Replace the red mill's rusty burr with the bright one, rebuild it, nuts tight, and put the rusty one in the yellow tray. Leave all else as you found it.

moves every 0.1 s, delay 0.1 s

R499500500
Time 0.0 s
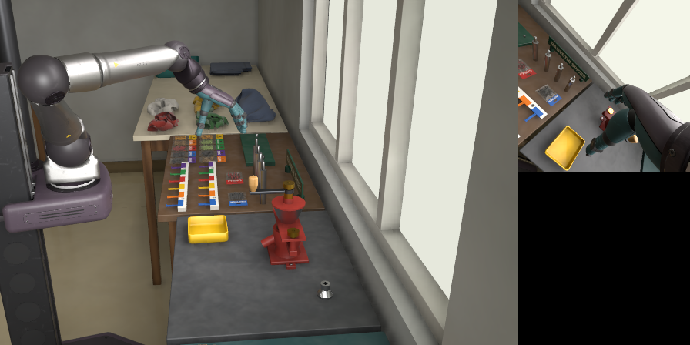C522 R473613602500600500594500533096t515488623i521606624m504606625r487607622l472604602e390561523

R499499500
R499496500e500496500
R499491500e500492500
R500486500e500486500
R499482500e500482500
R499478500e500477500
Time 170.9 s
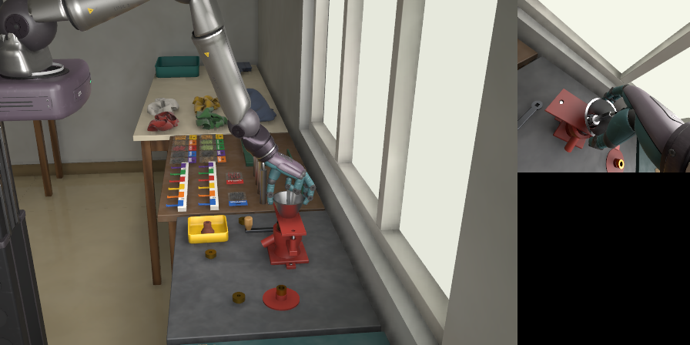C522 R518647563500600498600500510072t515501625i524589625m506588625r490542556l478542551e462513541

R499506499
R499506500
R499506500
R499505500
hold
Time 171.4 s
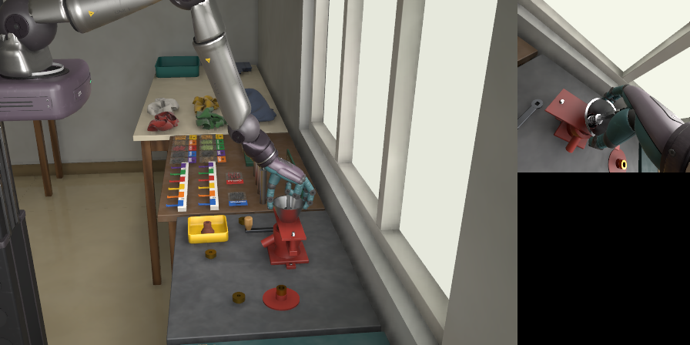C522 R518650563500600498600500509072t515501625i524589625m506588625r490542556l478542551e463516540

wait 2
R499500499t500510501i500495501m500495500
Rt501500500i500499500m500499500
R499501499t500498500i500502500m500502500
Rt500496500i500504500m500504500
Rt500491499i500513500m500514500r500499502l500499501
Rt500489498i500514499m500515500r501497503l501497503
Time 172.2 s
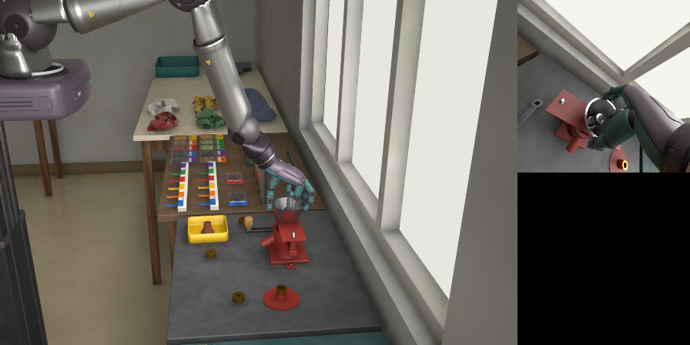C522 R518651563500600498600500509078t515498624i524591625m506590626r490542556l478542551e463517540

Rt500493499i500509499m500511500r500499506l501498505
Rt500499500r500499504l501499503
R499494499r500500503l500500502
R499485500r500500502l500500502
R498473500t500510501i500488501m500489500r500500505l500500504
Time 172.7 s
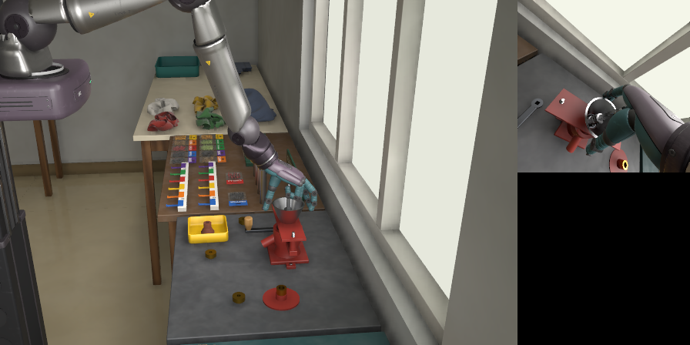C522 R518651563500600498600500509096t515489623i524604625m506605626r490540561l479539555e463517540

R497462501t500514501r500500504
R494461506499498500500t500513500i500489499m500489499
R489469515499495499500t500510499i500492499m500489499e491473507
R482485525498490499500t500512500i500490500m500488500e495486506
R476502534497485499500t500515500i500487500m500488500
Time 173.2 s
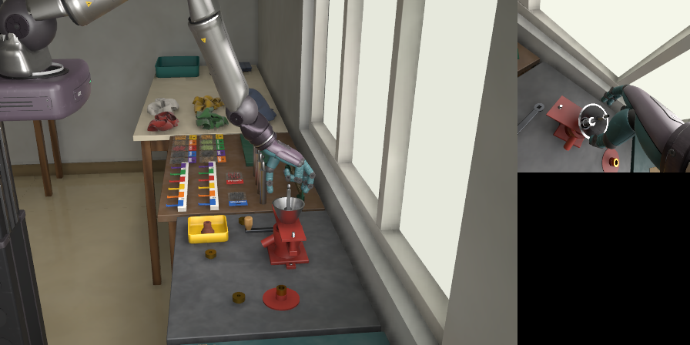C522 R517638565501600497599500512071t515505624i524590625m506591625r490540566l478539559e459505543

R472515538497481498500t500513500i500488500m500488500
R473522538496478498500t500501500i499500500m500499500
R474526536496477498500t501506499i500497500m500496499r500500499l501500499
R477527533496477498500t500499500m500499500r500501500l501500500
R477528531497477497500t500508499i500493499m500494499r500500499l501500499
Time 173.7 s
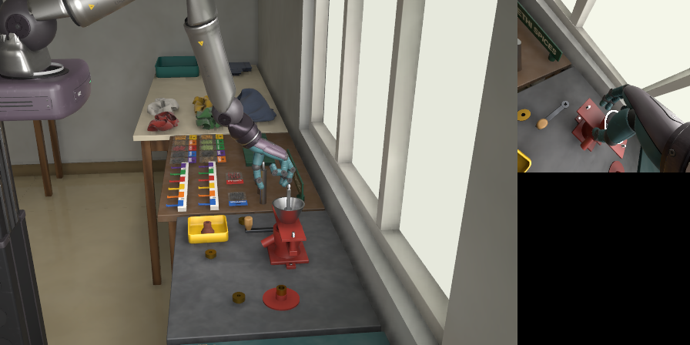C522 R507643579504600493593499537047t515517624i523579626m506579625r490540566l478539559e461509545

R478529530497478497500t500501501i500497500m500496501r500500501l500500501
R478530529497478498500t500505500i500497500m500498500r500499500
R478531529497477498500t501511498i500494499m500495499r500500498l500500498
R478534530496477498500t500498500i500500501m500499500r499500500l500500501
R476538531496477497500i500502500r500500501l500500501
